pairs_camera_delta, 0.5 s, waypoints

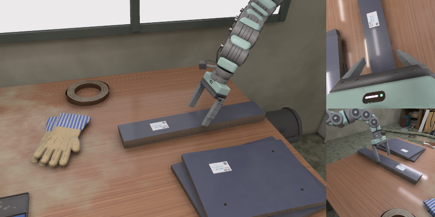R 131 16 1116, -42 81 42, -33 -56 76, 110. Camera 1525, 4 -81 -59

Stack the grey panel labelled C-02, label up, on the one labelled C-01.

position x=+3 y=-52 z=-38 rotation rx=+0.1 ry=+0.0 rz=+0.0
